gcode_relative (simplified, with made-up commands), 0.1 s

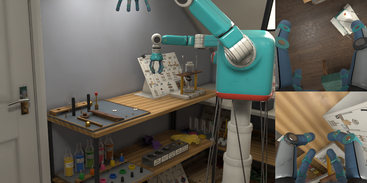R 543 -453 1051, 0 0 -100, -38 -92 0, 36, tips 0 -25 123, 25 0 123, 0 25 123, -25 0 123. L 502 238 1466, 0 0 -100, 0 -100 0, 126, tips 0 73 123, 73 0 123, 0 -73 123, -73 0 123. Base. Camera 35 1855 1493, 26 -94 -24, -96 -27 0

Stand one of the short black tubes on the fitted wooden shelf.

T1 G91 G1 X0.0 Y0.3 Z0.1 A0.0 B0.0 C0.0 S36.5
M100 (base) 8.8 -1.4 2.7
